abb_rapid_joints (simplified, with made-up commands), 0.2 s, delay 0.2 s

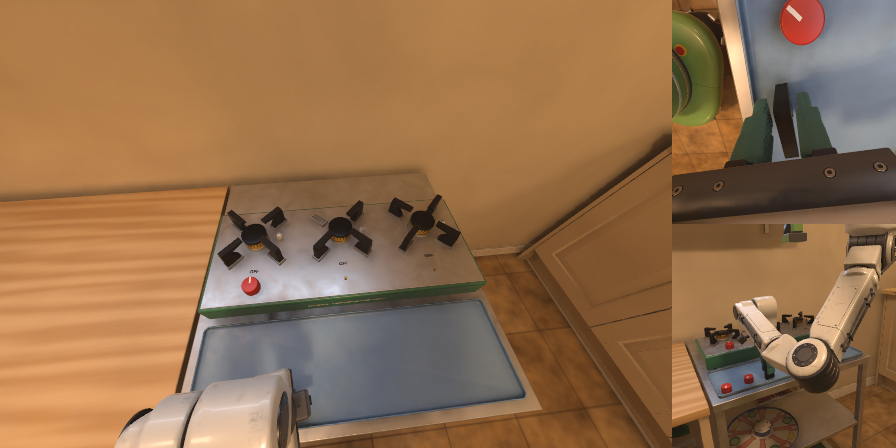R joints 45 -52 -84 122 -54 -105 -98, 472 285 825, 1 0 -100, 91 41 1, 27. Torso joints 416. Base. Head 10 54. Camera 514 208 1328, 58 10 -81, 17 -98 0
MoveAbsJ [44.5,-51.9,-83.8,122.3,-54.2,-104.6,-98.2], v10, fine, tool0;
g_MoveTo 26.6;
Set_torso [416.0];
Set_base [0.0,0.0,0.0];
Set_head [10.0,53.9];

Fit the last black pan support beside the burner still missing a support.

g_MoveTo 0.0;
